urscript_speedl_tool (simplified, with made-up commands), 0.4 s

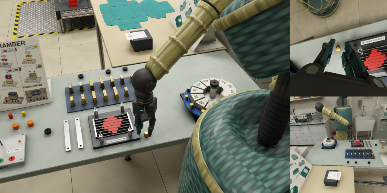R -11 837 807, 1 100 0, -96 1 28, 31. Base. Camera 899, -1 64 77, 100 1 0

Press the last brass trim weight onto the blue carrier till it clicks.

speedl(in_tool([0.006, 0.006, 0.059, 0.00, 0.00, 0.00]), a=5)
rq_move(183)
set_base([0.000, 0.000, 0.000])
